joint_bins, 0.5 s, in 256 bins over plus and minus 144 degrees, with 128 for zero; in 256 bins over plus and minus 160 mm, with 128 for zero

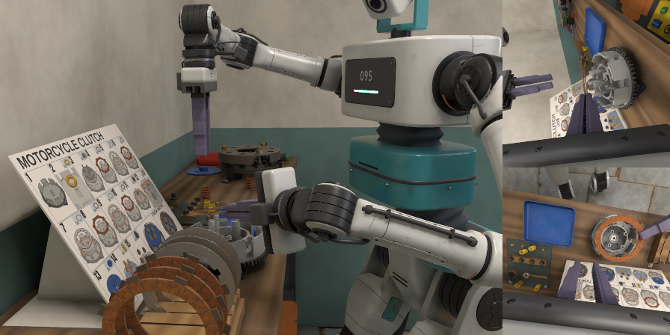R joints 106 20 -89 82 -76 98 -94, 488 -70 1038, 1 0 -100, 38 93 0, 26. L joints 11 40 -11 109 104 -59 31, 464 101 949, 30 -93 -24, -7 23 -97, 2. Torso joints 342. Base. Camera 657 900 1196, -27 -94 -20, -96 28 -2

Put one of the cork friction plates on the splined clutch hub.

128 128 128 128 128 128 128 52 126 126 127 124 129 127 122 26 128 128 128 128
